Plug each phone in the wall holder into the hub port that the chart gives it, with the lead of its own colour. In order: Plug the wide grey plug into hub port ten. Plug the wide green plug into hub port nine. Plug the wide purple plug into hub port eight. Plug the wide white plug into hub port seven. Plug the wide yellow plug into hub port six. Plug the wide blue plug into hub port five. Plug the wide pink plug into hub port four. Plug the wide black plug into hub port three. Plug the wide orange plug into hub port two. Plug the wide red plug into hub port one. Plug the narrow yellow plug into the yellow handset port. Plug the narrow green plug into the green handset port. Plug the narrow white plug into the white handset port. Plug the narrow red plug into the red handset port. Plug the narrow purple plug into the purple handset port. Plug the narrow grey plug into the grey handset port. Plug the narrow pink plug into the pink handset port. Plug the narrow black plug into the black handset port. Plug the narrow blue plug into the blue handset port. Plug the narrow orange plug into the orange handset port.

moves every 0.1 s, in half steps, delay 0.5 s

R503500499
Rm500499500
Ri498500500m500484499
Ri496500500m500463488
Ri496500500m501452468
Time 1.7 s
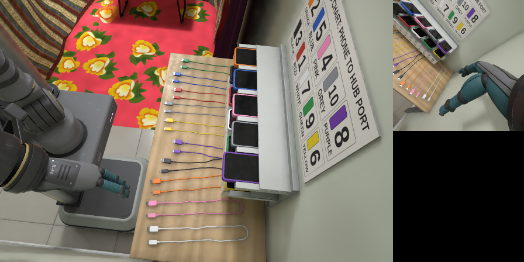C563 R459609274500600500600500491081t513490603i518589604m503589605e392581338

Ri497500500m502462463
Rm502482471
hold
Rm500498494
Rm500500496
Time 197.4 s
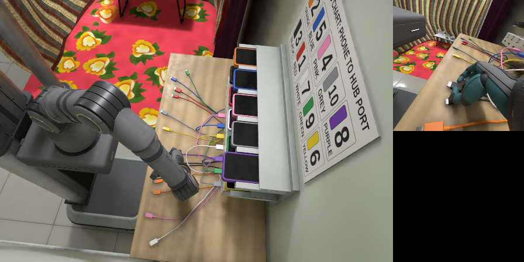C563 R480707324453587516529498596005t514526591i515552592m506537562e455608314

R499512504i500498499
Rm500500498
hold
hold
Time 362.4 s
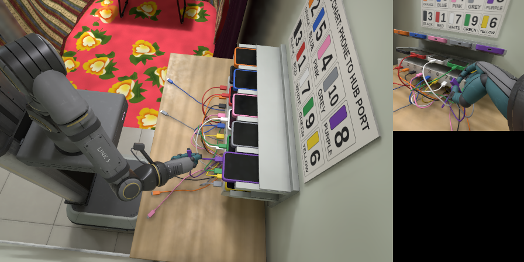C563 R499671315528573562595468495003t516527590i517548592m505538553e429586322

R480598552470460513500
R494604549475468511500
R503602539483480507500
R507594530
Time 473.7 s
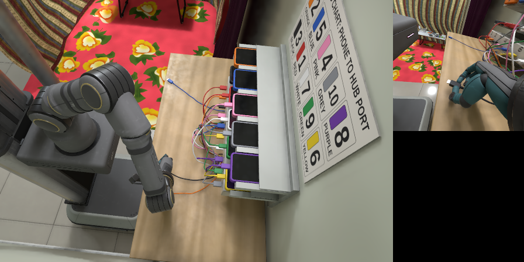C563 R473703318458587527551498586003t515527590i515549591m506537558e456605325

R504428556505500498500
R507420585510502495500m500500498
R513422608515504493500
R521430624518504489500
R529442631519508488500
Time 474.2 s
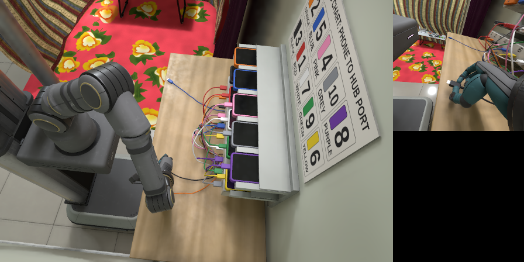C563 R473702318458587527552498586003t515527590i515549591m506537556e456604325

R539452634519512488500
R550464631520522486500
R559472628520530486500
R569480625517544487500
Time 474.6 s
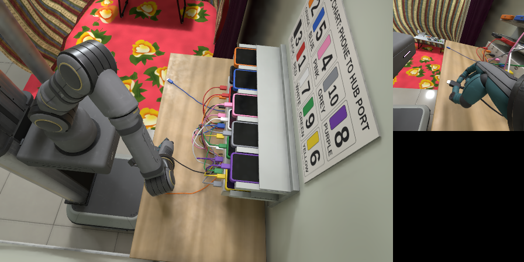C563 R474690330461587531552494585003t515527590i515549591m506537554e447595331

R575484621513558487500
R574490610509570492500
R569492596506576496500
R557494579504576499500
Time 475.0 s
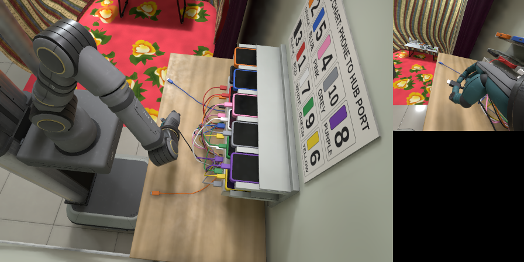C563 R481681352469586541556481581003t515527590i515549591m506537553e438589336

R549496566504574501500
R541496552503568503500
R536498544502562505500
R529498538502556505500
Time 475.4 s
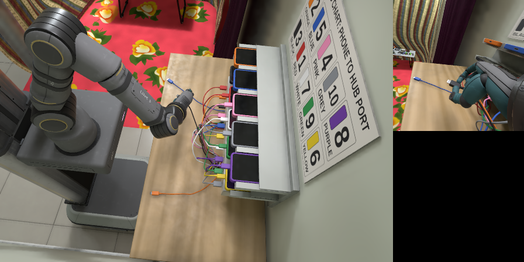C563 R494678373489583554575471560003t515527590i515549591m506537553e434587340

R527498533502554505500
R524498529502550505500
R523498527502548505500
R521498524502548505500
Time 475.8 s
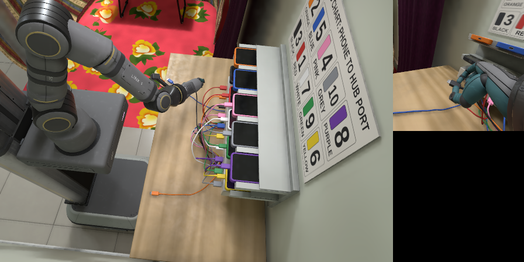C563 R504677385512582556592470524003t515527590i515548591m506537553e429585344

R519496524502548505500
R519496524504548506500e488512553
R518498521504548506500
R520496522505550504500
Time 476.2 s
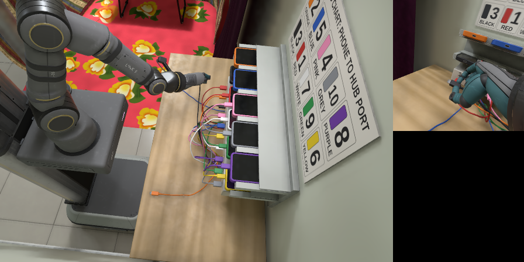C563 R509677391526581552596473494003t515527590i515548591m506537553e427585349

R521496520505554504500
R521494520507560504500
R521494520509566505500
R519494517511570506500
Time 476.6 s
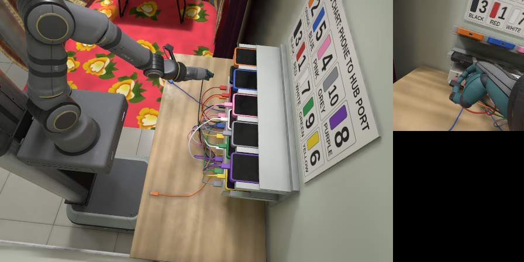C563 R513676395537581545592476468003t515527590i515548591m506537553e426587355

R518496515511576506500
R516496510511578506500
R513494505513578505500
R510494497514578503500
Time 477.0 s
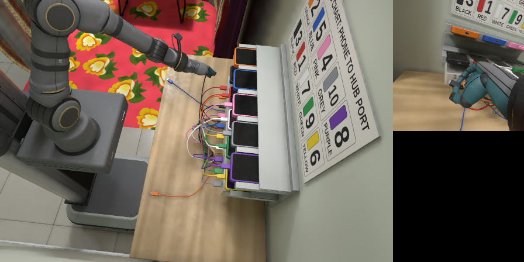C563 R516675398547581536578480441003t515527590i515548591m506537553e425590364

R508492488515578501500
R508492477513574500500
R511492468511566499500
R524492462507546498500
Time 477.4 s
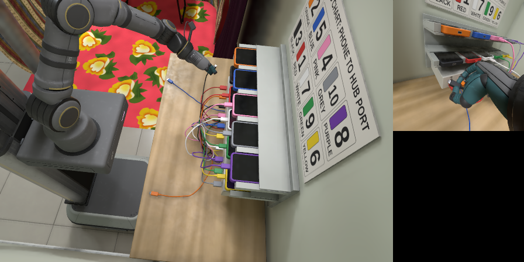C563 R520674401557580519548486413003t514527590i515548591m506537553e430596372

R536492464
R533494473
R520498486500502500500
R508498494
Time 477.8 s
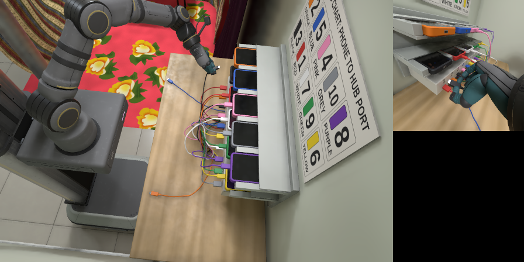C563 R521673399560580499506494400003t514527590i515548591m506537553e437605378

hold
hold
hold
hold
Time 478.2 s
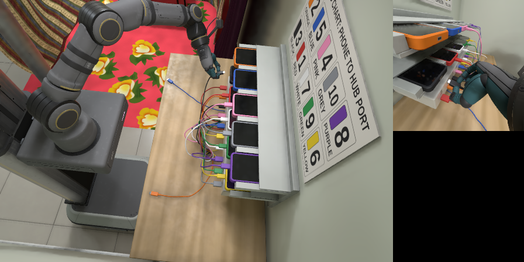C563 R526672393560580489486497401003t514527590i515548591m506537553e442610378

Rt502508497i501494497m500501499
R501500496
R506502496
R510504495
R513506494
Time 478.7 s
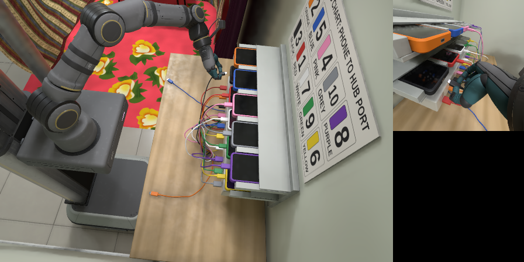C563 R527672392560580489486497401003t514527590i515548591m506537553e443610378

R510506495
hold
hold
hold
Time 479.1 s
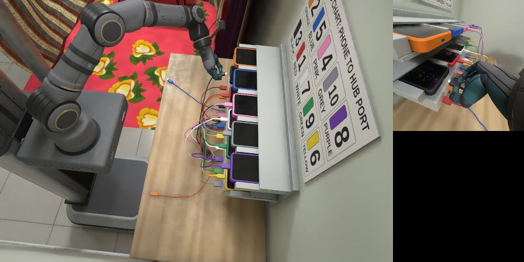C563 R527672392560580489486497401003t515528590i515548592m506538552e443610378

hold
R501498498
hold
hold
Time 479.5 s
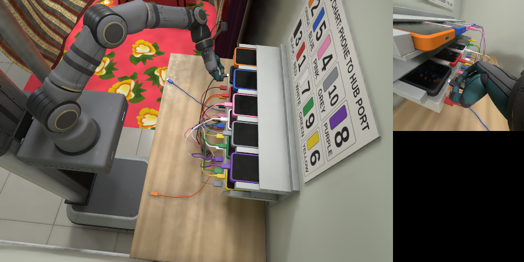C563 R529673392560580489486497401003t515528590i515549592m506538552e444611378

R503500499
R504500499
R506500500
R509498499
R509494499
R509490499
R507488498
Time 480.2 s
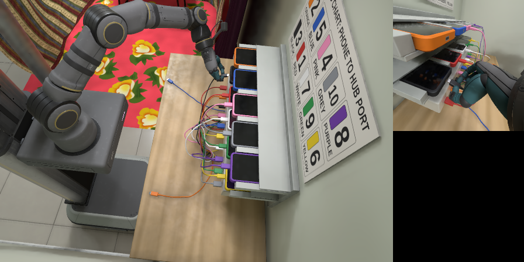C563 R529673392560580489486497401003t515528590i515549592m506538552e444611378

R508488496
hold
R507492498
hold
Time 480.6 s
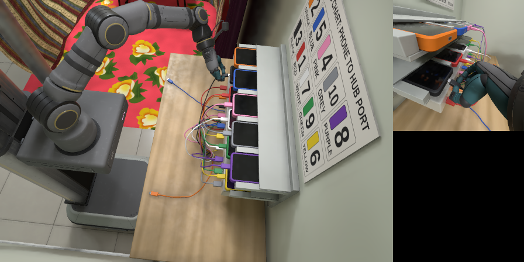C563 R530673392560580489486497401003t515528590i515549592m506538552e445612378

hold
hold
Rt503508496i502490494m500500501
R507498498t504513493i503485491
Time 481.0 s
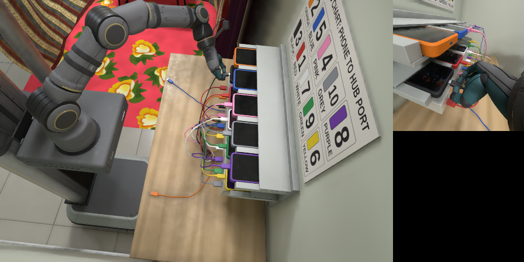C563 R530671392560580489486497401003t514528590i515550592m506538552e445612378

R509498499t504516491i504483489
R513498500
R513498498
R516498497
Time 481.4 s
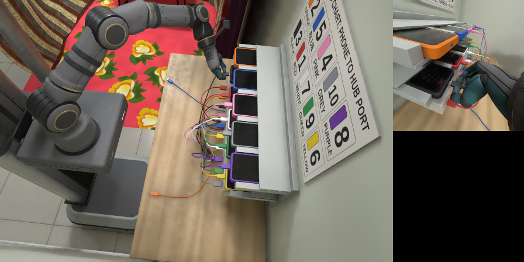C563 R530671392560580489486497401003t514528590i515550592m506538552e445612378

R516498497i504482489
R516500497
R513500498
hold
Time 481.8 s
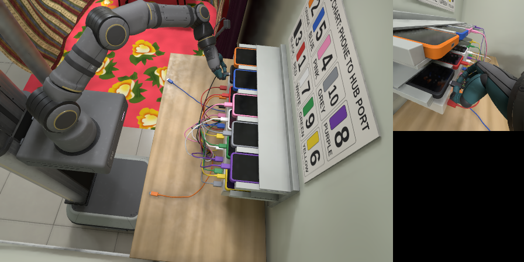C563 R531671392560580489486497401003t514528590i515550592m506538553e445613378

hold
hold
hold
hold
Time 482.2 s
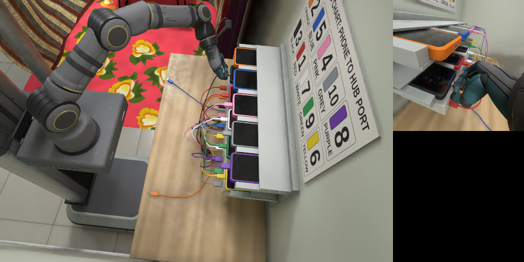C563 R532671392560580489486497401003t514528589i515550593m506538553e446614378

hold
hold
hold
hold
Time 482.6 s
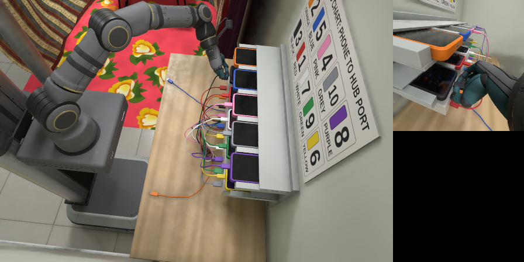C563 R533671392560580489486497401003t514529589i515550593m506538553e446614378

R505498498
R508498496t505517491i505481486
R508498494
Rt505518491
R510500495
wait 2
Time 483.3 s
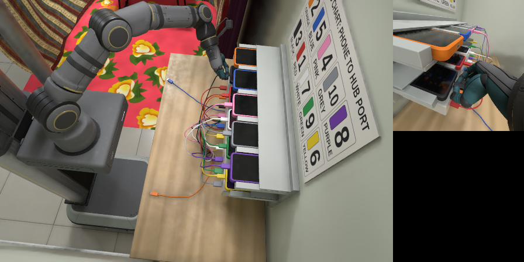C563 R533671392560580489486497401002t514529589i515549593m506538553e447614378

R510498495
hold
hold
hold
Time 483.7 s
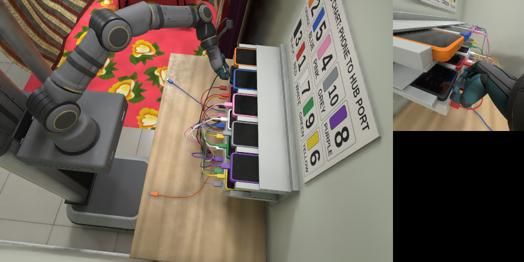C563 R533671392560580489486497401003t514528590i515549593m506538553e447614378

hold
R511498493
R513500494
R512502496
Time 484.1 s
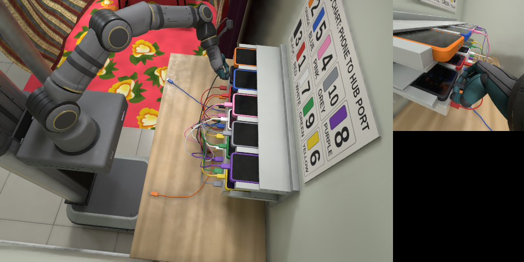C563 R533671392560580489486497401003t514528590i515549593m506538553e447614378

R514502496
R512500496
R513500494
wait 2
R508498496t503510496i502489494
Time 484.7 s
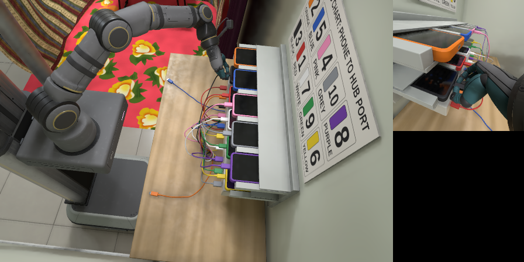C563 R533671392560580489486497401003t514528590i515549593m506538553e447615378

R503498499t501500500i500499500e495502509
R503496499t500499500i500501500
R503496499t500498500i500502500
R500492500t500497500i500503500
R496488499t500496501i500503500
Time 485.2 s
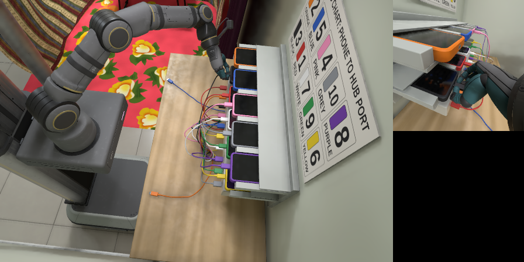C563 R533671392560580489486497401003t514528590i515549592m506538553e447615378

R492488499502502501500t500496500i499507499m500499503
R485492499t500498500i499505499m500500505
R481494500501504503500t501499500i500503499
R479494499501504503500m499500505
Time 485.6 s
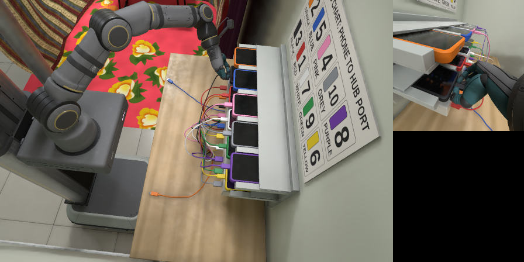C563 R534670392560579489486497401005t513526590i515551593m506538553e446615378

R479494499501504503500i500499500m499499504
R482496498501504503500m500499504
R488496498501504503500
hold
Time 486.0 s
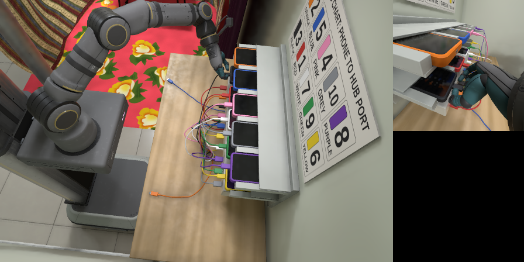C563 R532669392559580489485498401012t513523590i514557592m506538556e445613378

R498498499m500500501
hold
hold
R503502497
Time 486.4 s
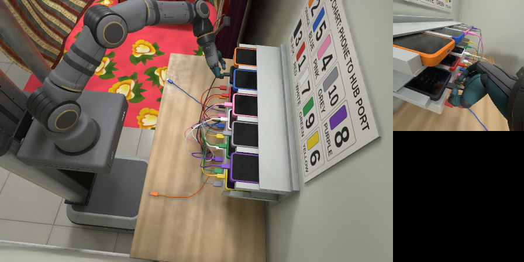C563 R529668392558581488483498402011t514523591i514556592m505537561e444612378

R508504496
R512508496
R514510496
R512514496
R510512497
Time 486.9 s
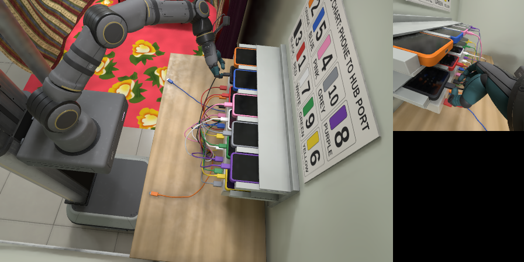C563 R528668392558581488482498402011t514523591i514556592m505537562e444611378

R505510498
R503506499
hold
hold
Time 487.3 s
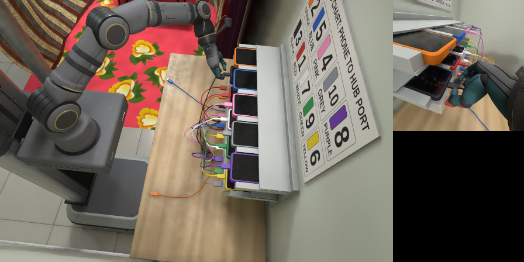C563 R530669392557581488482498402011t514523591i514556592m505537562e445613378

hold
Rt500503500i500497500
Rt500505500i500495500
Ri501495500
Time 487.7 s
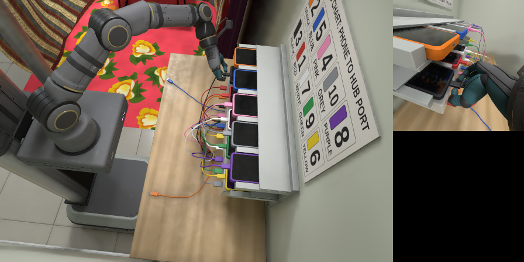C563 R531671392558581488482498402011t514523591i514556592m505537562e446614378

Ri501494500
Ri501494500
Rt500501500i500499500
Rt500500499i500496498
Rt501507496i502491494m500500498
Rt502513492i503485490m500500497
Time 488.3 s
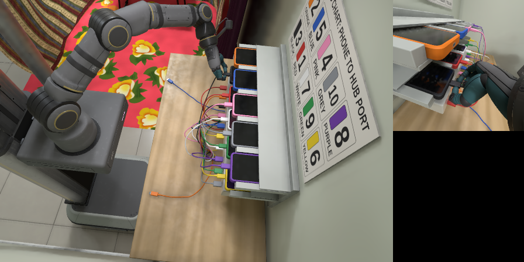C563 R531671392558581488482498402005t514527591i515552592m505537562e446614378

Rt502515491i503485489
Rt502516491i503483489m500500497
Rm500500497
hold
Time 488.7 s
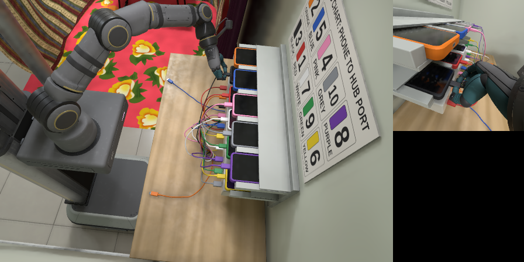C563 R531671392558581488482498402004t514527591i515550592m505537562e446614378

Rm500500497
hold
hold
R501500496m500500498
R501502496
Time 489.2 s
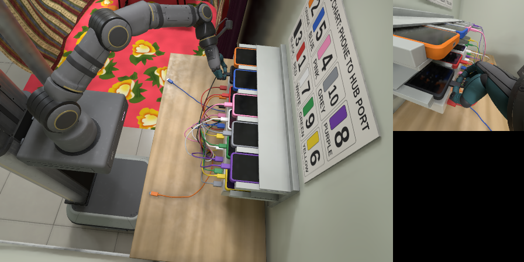C563 R531671392558581488482498402002t514528590i516549592m505537558e446614378

R503502497
R505502498m500501498
R507500498
R510500497
R510500495
R511500498
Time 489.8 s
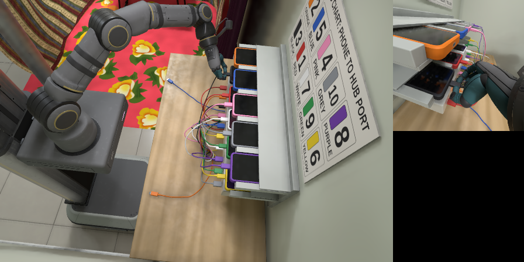C563 R531671392558581488482498402002t514528590i515549592m505537554e446614378

hold
hold
hold
R510500495t504516492i504481487
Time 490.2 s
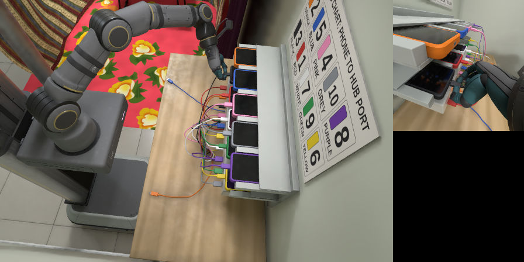C563 R531672392557581488482498402002t514528590i515549592m505538553e446615378

R511500493t504517491i504481486
R511500491
hold
R513500492
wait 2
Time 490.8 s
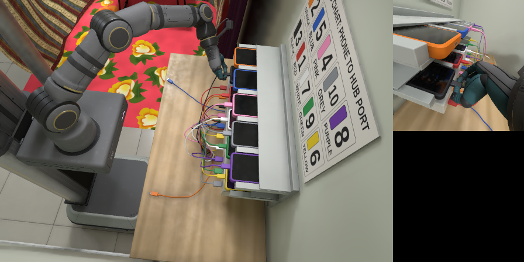C563 R531672392557581488482498402002t513529589i515549592m505538553e447616378

hold
hold
Ri505480484
R513500492t506518490
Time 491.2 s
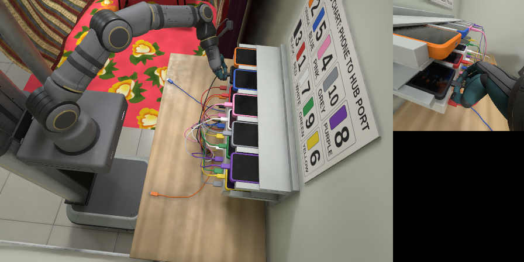C563 R532672392557581488482499402002t513529589i515549592m505538553e447615378

hold
R515500494
R515502493
hold
R515500493
Rt505518489i505480485
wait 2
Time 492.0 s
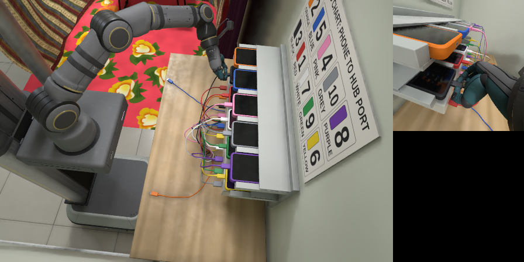C563 R532672392557581488482499402002t512529589i515549592m505538553e447616378

hold
hold
R508498494t503510496i502489494
R503496497t500499500i500499500
